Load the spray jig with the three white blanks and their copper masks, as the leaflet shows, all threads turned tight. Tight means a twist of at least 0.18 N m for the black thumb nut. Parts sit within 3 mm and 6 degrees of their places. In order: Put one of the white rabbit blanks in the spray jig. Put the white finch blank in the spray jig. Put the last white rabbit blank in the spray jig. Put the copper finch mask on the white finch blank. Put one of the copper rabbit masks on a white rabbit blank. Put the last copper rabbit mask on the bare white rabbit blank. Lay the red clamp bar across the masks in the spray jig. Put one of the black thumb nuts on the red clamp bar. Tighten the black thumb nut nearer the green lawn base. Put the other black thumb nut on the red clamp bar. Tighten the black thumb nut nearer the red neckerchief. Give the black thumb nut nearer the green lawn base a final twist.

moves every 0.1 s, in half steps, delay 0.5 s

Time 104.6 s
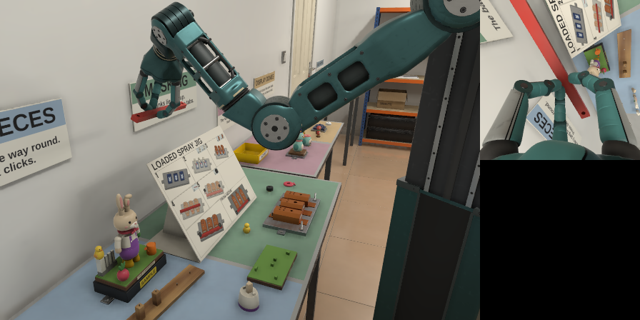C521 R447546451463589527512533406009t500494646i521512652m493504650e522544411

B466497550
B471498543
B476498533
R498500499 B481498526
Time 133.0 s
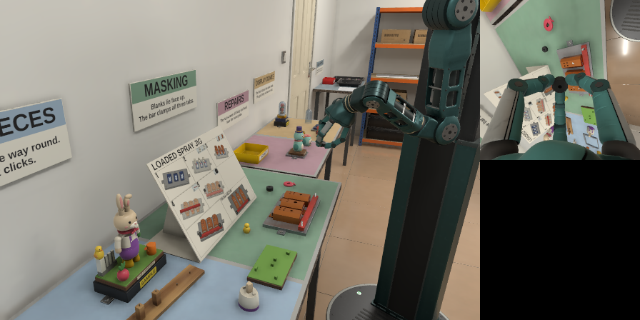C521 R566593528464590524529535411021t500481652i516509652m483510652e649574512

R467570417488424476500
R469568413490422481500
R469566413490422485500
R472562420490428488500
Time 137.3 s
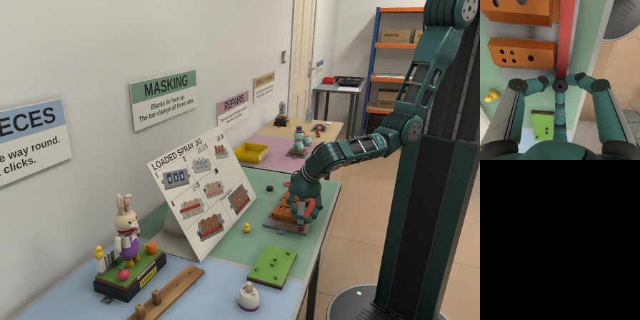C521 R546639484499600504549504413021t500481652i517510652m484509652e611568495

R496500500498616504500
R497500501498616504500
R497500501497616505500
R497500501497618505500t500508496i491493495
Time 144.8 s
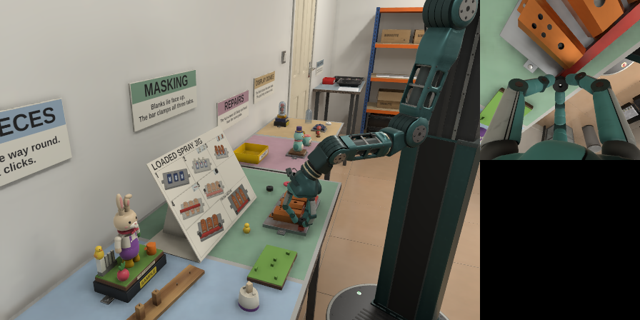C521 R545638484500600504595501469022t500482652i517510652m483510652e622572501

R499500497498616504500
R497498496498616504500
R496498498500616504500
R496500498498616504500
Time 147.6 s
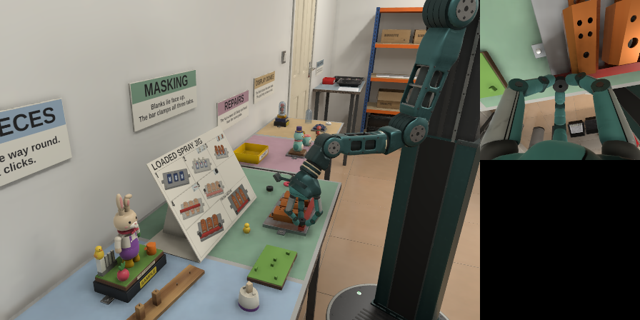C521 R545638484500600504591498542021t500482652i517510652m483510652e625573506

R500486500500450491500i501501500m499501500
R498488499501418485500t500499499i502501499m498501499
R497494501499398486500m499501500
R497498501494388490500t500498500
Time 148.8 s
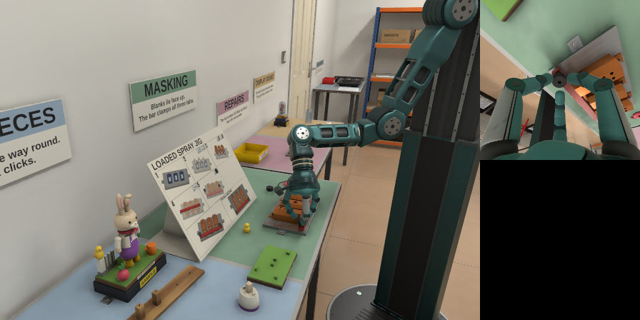C521 R545636484505600506476495597030t500477652i520512652m480512652e603566505

R501498498493386492500
R501500498495386493500
R501500498494386495500
R501500498494384495500
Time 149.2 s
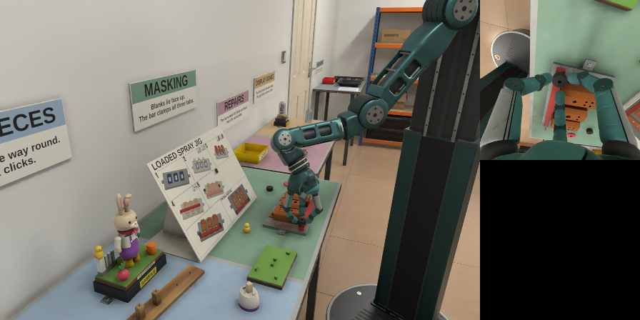C521 R545636484505600506411501546031t500476652i521512653m480512652e588555500

R503500499495384493500
R503500499495386493500
R503500499495386493500
R502500501494386495500
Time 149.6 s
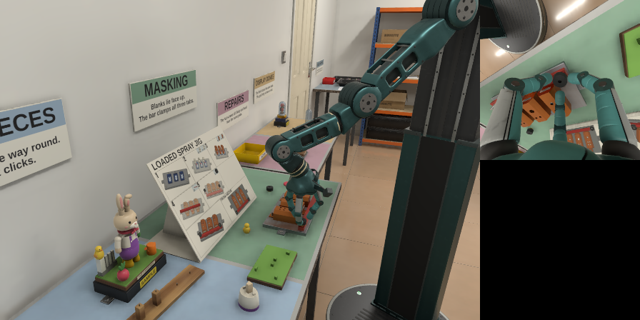C521 R545636484505600505407506465031t500476652i521512653m480512652e582548492

R502500501494384495500
R502500501495384493500
R502500501495384493500
R502500501494386495500
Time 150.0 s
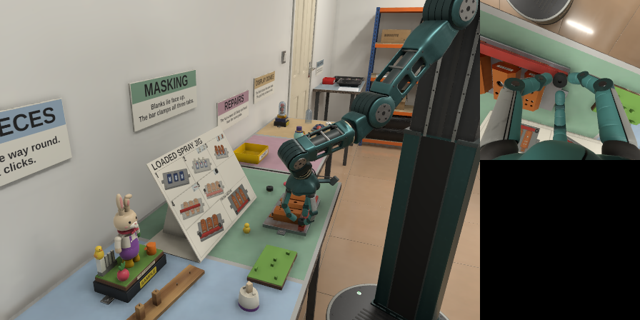C521 R545636484505600505465507407031t500476652i521512653m480512652e593557489

R502502501494386495500
R502502501494386495500
R502508501494390499500
R502518501495398506500
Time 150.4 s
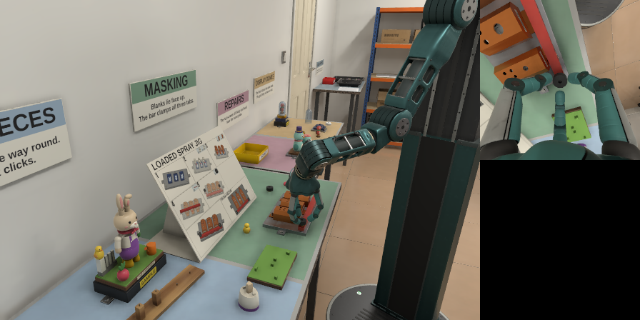C521 R545635484506600505547502412031t500476652i521512653m480512652e608567494

R501516503495426509500
R499508502497464505500
hold
hold
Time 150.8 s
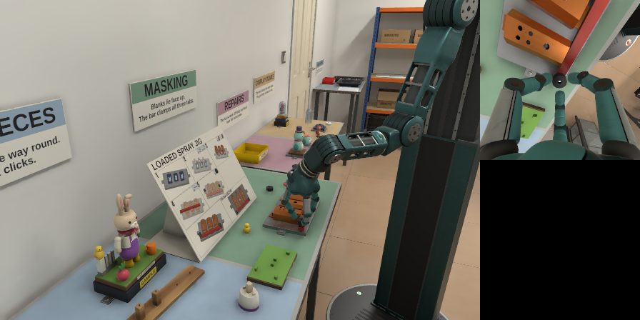C521 R546636484505600506597497475031t500476652i521512653m480512652e621572502

hold
R502500501
Rt500503500i497498500m503498500
Rt500505500i495497500m504498500
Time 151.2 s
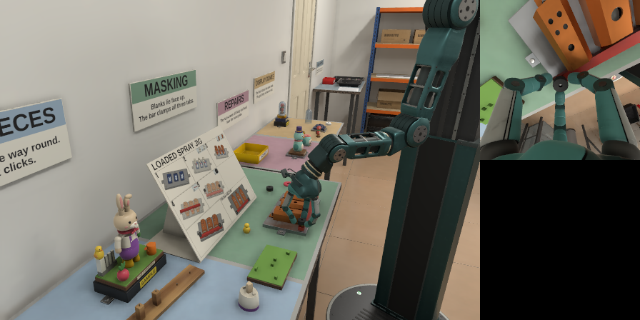C521 R545638484499600505600500509031t500476652i521512653m480512652e625573505

Rt500505500m504498500
Rt500505500i495497500m501500500
Rt500502499i496498498m504498498
Rt500505497i492495495m509495496
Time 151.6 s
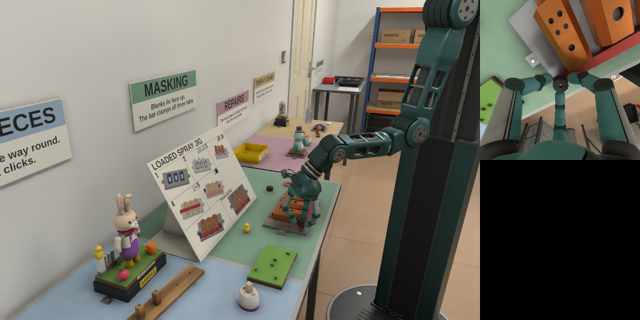C521 R545638484499600504600500509029t500477652i520512653m480511652e626573505

Rt500507496i490494494m511494495
Rt500506497i492496496m508495496
R500500500500510500500t500505498
R500500500499542502500m508495496
R503500499499576502500i492495496
R503500499500598504500t500506498m509495496
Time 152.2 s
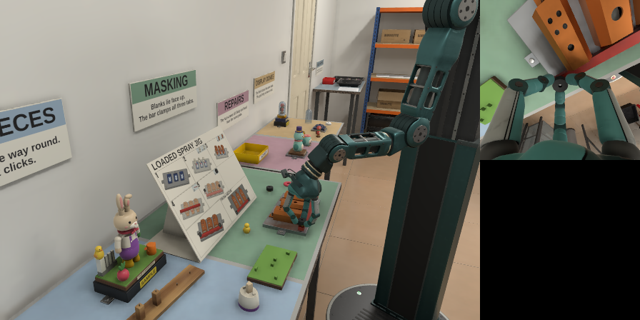C521 R546638484499600504600500509022t500481652i517510652m483510652e626573505

R500500500500610504500t500507497i491495496
R500500500500616504500t500508496i490495495m510494495
R500500500500616504500i490494495m511494495
R498500499500616504500
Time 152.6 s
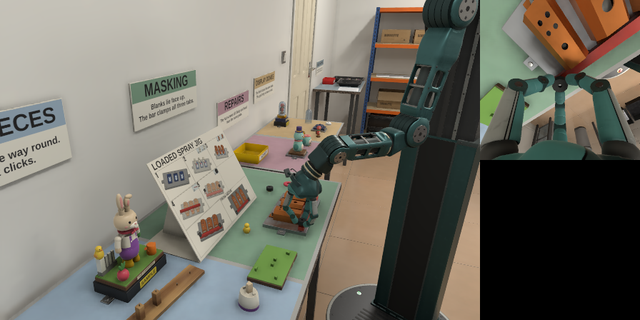C521 R546638484500600504598501480022t500480652i517510652m483510652e624573503

R498500499500616504500
R498500499500616504500t500508497
R498498499500614504500
R498498499500614504500
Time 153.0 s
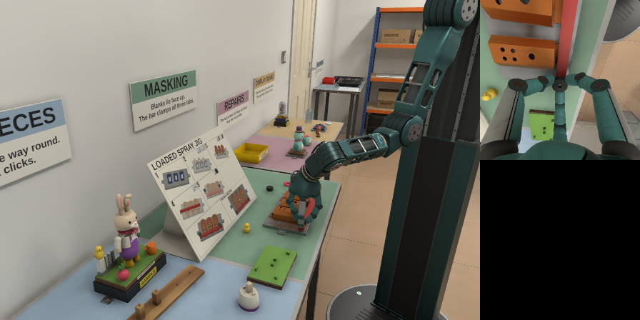C521 R546638484499600503552503415022t500481652i516509652m483510652e613569496

R498500499498616504500
R500500500498616504500
R500500500498616504500
R500500500497616505500
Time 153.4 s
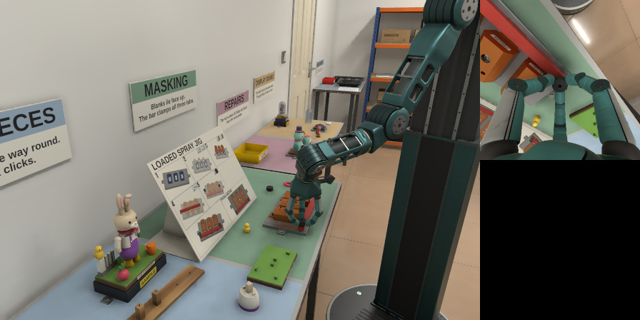C521 R546638484499600504471504404022t500481652i516509652m483510652e598561491

R499500502497618505500
R499500502497616505500
R499500502499616506500
R500500500499618506500
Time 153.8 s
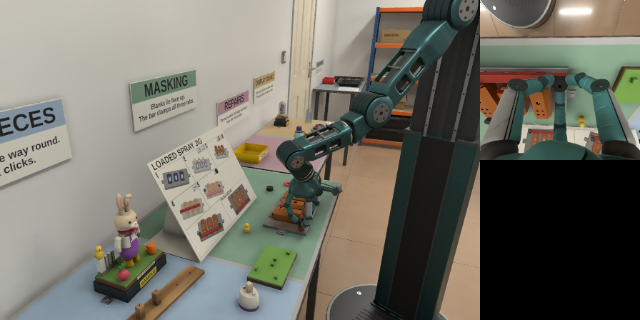C521 R546639484499600505409501458022t500481652i516509652m483510652e587553493

R500500500496618507500
R499500502496616507500
R499500502498616508500
R500500500499616506500
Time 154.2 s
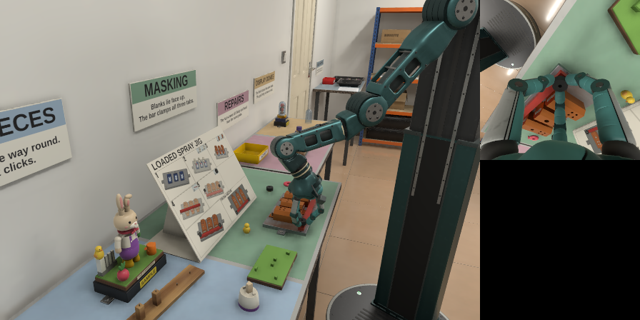C521 R546639484500600505409498540022t500481652i517510652m483510652e591558500

R500500500499618506500
R500500500500618509500
R502500501500618509500
R502500501500610509500
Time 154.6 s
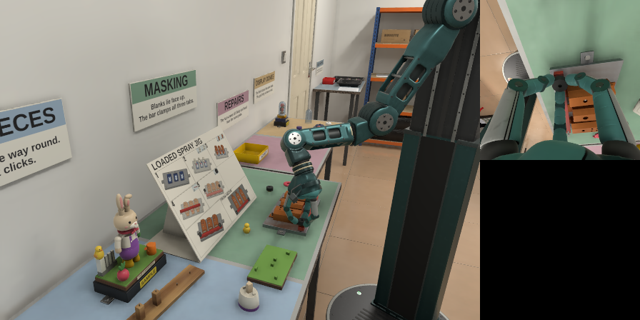C521 R546639484500600505470495595022t500481652i517510652m483510652e604566506

R502500501501600507500
R500500500499584506500
R500500500499548506500
R500500500
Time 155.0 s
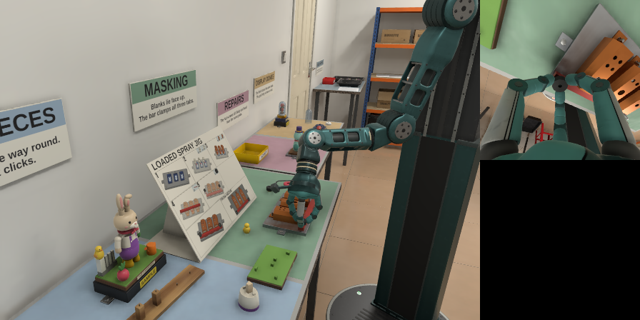C521 R546639484501600505552496585022t500481652i517510652m483510652e619572507

hold
hold
hold
hold
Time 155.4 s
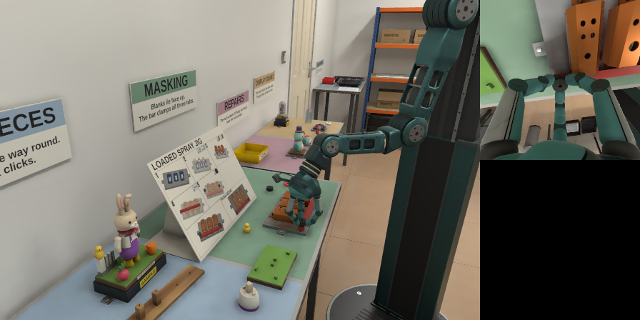C521 R546639484500600504590498543022t500481652i517510652m483510652e625573506

R500492500t500505498i494496498m507495497
R500486500501494498500t500501499i498499499m502499499
R500486500502464492500t500499500i501500500m499500500
R498484499500428487500m499501500
R499490502499406486500t500499500i502501500m498501500
R499496502497394489500t500498500i502501500m497502500
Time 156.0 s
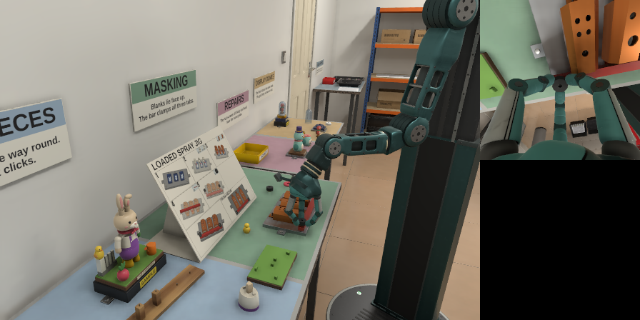C521 R546638484499600504590499543022t500481652i517510652m483510652e626573506

R497500501495386493500i502501500
R496500498492384494500t500498500i502501500
R498500499492386494500
R500498500493386492500
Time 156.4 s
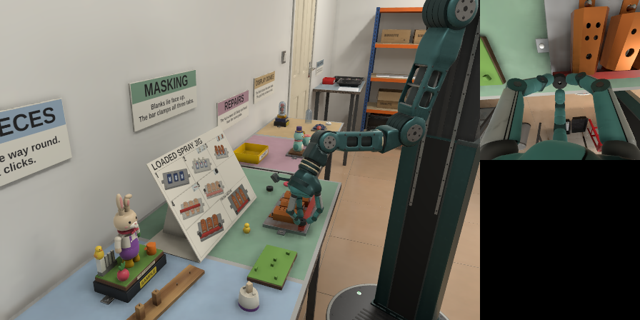C521 R546636484504600506570493571024t500479652i518510652m482510653e619572506

R500500500495384493500
R498500499495384493500
R500500500493386492500
R500498500493386492500
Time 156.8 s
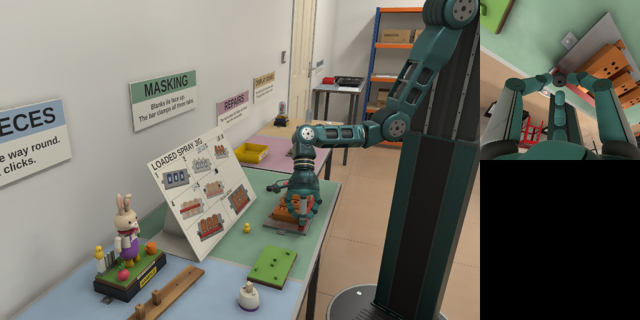C521 R546636484505600506495494600030t500477653i520512653m480512653e605567506

R501498498495386493500
R501498498495386493500
R501500498494386495500
R501500498494384495500
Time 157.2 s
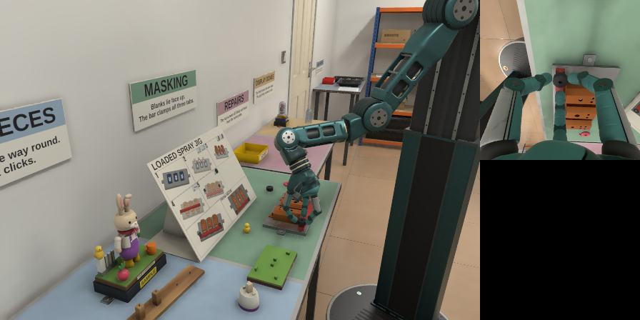C521 R545636484505600506422500562031t500476653i521512653m480512653e589557501

R501500498495384493500
R501500498495384493500
R500500500495386493500
R502500501495386493500
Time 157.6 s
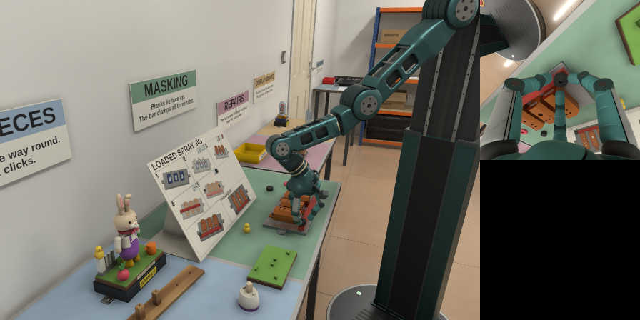C521 R545636485505600506402506483031t500476653i521512653m480512653e582549493

R502500501494386495500
R504500500494386495500
R504500502494386495500
R502500501494386495500
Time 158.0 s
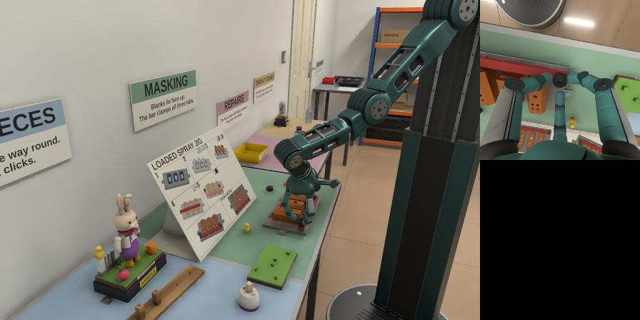C521 R545636484505600505448507415031t500476653i521512653m480512653e592556489

R502502501494384495500
R502502501494384495500
R502506501495388497500
R502514501495394504500
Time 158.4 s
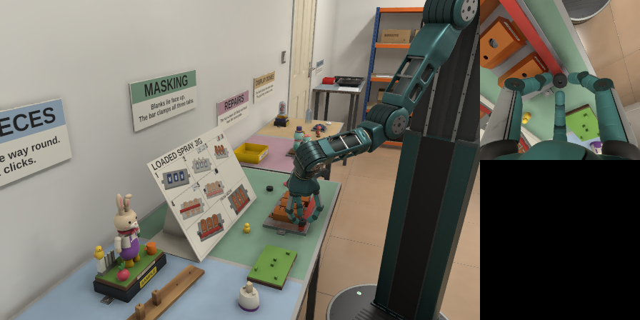C521 R546636484506600505529503404031t500476653i521512653m480512653e607566494

R502518501494410508500
R499510502497450505500
hold
R500502500
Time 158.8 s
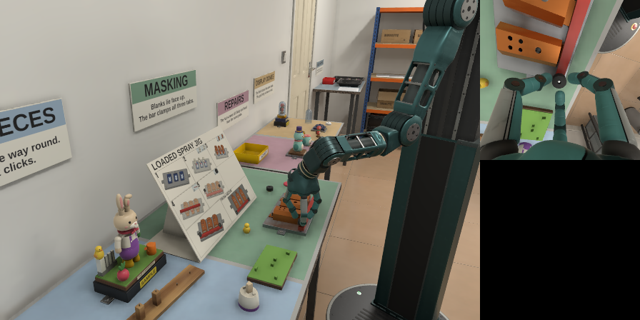C521 R546636484506600506591497459031t500476653i521512653m480512653e620572501

hold
hold
hold
R502500501
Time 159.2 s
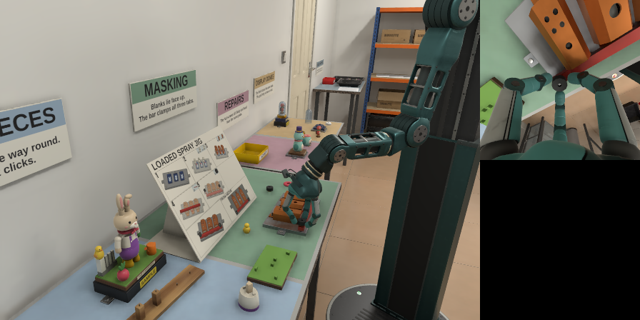C521 R546638484499600505600500509031t500476653i521512653m480512653e625573505

hold
R502500501
hold
hold
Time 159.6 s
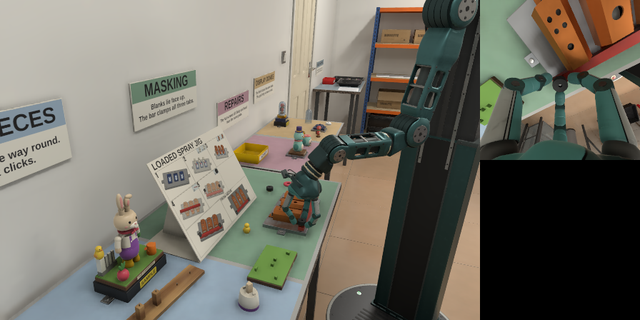C521 R546638484499600505600500509031t500476653i521512653m480512653e626573505

Rt500501500i499499500m501499500
Rt500505500i495497500m504497500
Rt500505500
Rt500501500i495497500m505497500
Rt500502499i498499499m502499499
Rt500506498i495497497m506496497
Rt500510496i491495495m510494495
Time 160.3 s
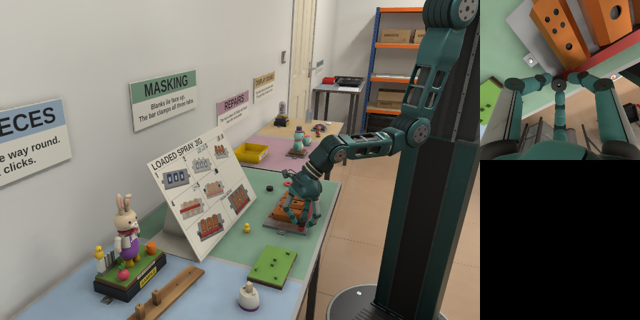C521 R546638484499600505600500509030t500477653i520512653m480512653e626573505

Rt500510495i490494494m511493494
Rt500510496i490494495
R501500498499526502500t500507497i493496497m508495496
R501500498498562504500i494496497m507496496
R501500498498588504500
R500500500500604504500t500508497i493496497m508495496
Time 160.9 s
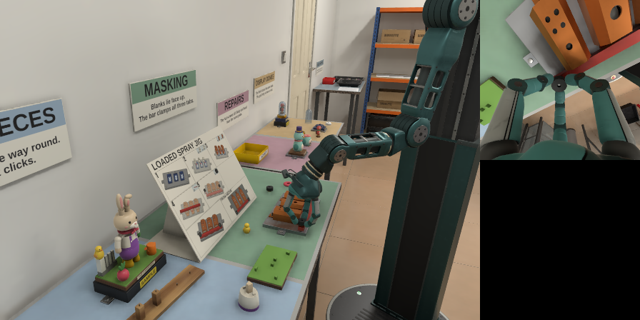C521 R546639484499600505600500509022t500480652i516509652m483510652e626573505

R498500499500612504500t500509496i492495496m509494495
R498500499500616504500t500510496i491495496m510493495
R498498499500616504500m511493495
R498498499500616504500m510493495
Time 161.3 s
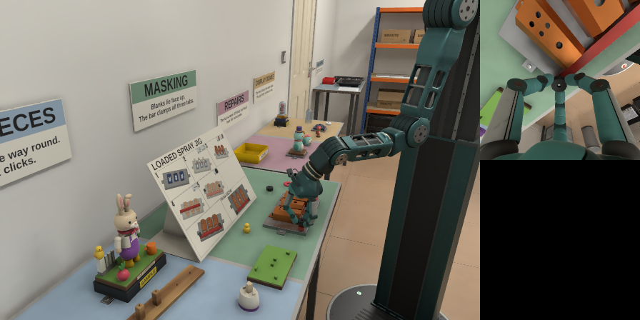C521 R546639484499600504596502471022t500479652i516509652m483510652e624573503

R500498500500616504500m511493495
R499498502500616504500
R499498502500616504500
R499498502498616504500
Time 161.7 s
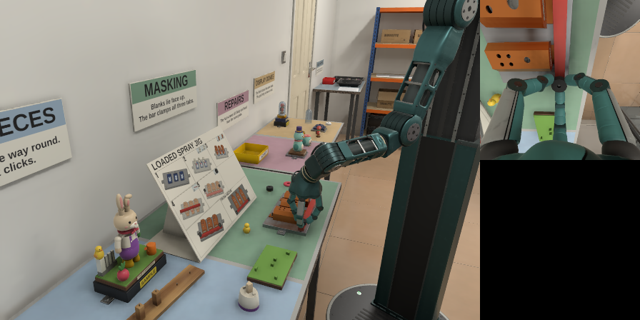C521 R546639484499600504543504410022t500480652i516509652m483510652e612568495

R499498502498614504500
R501498503498614504500
R501498503498616504500
R501500503498616504500m511492494
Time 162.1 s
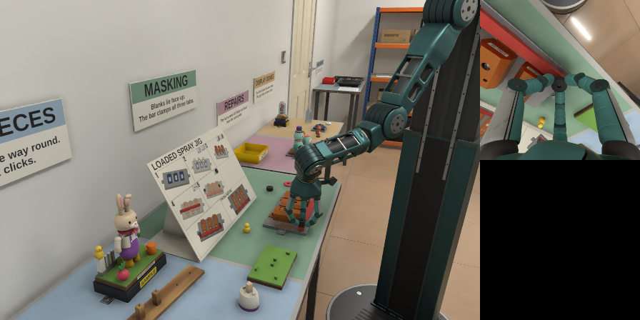C521 R546639484499600504460503408022t500480652i516509652m483510652e597560491

R501500503500618504500
R501498503499616506500
R502500501499616506500
R502500501497616505500
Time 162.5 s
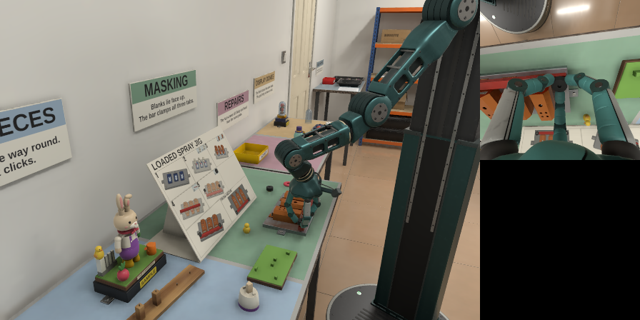C521 R546639484499600504405500468022t500480652i516509652m483510653e587554494

R504500502496616507500
R504500502498616508500
R502498501499618506500
R503500499499618506500
